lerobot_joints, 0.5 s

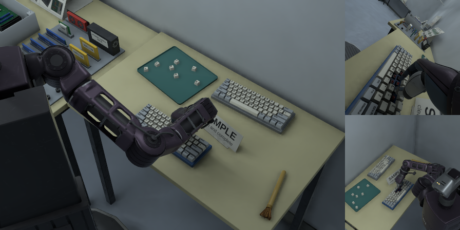R joints -62 25 62 89 102 -72 -89, 43 -492 59, 0 0 -100, 92 38 0, 10, tips 12 23 104, 13 55 105, 6 38 56, -8 34 50, -18 34 45. Torso joints 741. Base. Camera -845 -168 1260, 61 -21 -76, -35 -94 -2
{"j1.pos": -61.7, "j2.pos": 25.5, "j3.pos": 61.9, "j4.pos": 89.2, "j5.pos": 102.3, "j6.pos": -71.9, "j7.pos": -89.2, "grip.pos": 13, "thumb_x.pos": 12.4, "thumb_y.pos": 23.3, "thumb_z.pos": 104.2, "index_x.pos": 13.1, "index_y.pos": 54.9, "index_z.pos": 105.3, "middle_x.pos": 5.7, "middle_y.pos": 37.5, "middle_z.pos": 56.1, "ring_x.pos": -8.1, "ring_y.pos": 34.5, "ring_z.pos": 50.0, "little_x.pos": -18.1, "little_y.pos": 34.1, "little_z.pos": 44.8, "t1.pos": 740.8, "forward.pos": 0.0, "left.pos": 0.0, "turn_left.pos": 0.0}

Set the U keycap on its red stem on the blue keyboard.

{"j1.pos": -46.0, "j2.pos": 27.3, "j3.pos": 57.3, "j4.pos": 104.6, "j5.pos": 68.8, "j6.pos": -59.8, "j7.pos": -30.6, "grip.pos": 14, "thumb_x.pos": 12.5, "thumb_y.pos": 23.1, "thumb_z.pos": 104.2, "index_x.pos": 13.0, "index_y.pos": 55.4, "index_z.pos": 105.3, "middle_x.pos": 5.7, "middle_y.pos": 37.2, "middle_z.pos": 59.3, "ring_x.pos": -8.0, "ring_y.pos": 34.1, "ring_z.pos": 54.1, "little_x.pos": -17.2, "little_y.pos": 31.8, "little_z.pos": 48.4, "t1.pos": 740.4, "forward.pos": 0.0, "left.pos": -0.2, "turn_left.pos": 0.0}
